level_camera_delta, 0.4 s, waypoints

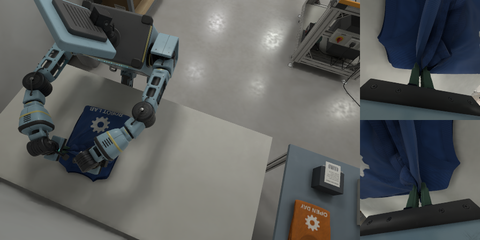R -547 1083 325, 6 97 23, -29 23 -93, 7. L -341 1086 266, 7 97 24, 27 -25 93, 6. Base. Camera 1159, 3 91 42, 100 -4 0

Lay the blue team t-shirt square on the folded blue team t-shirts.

R497503492499500500499 L497503491499500501501
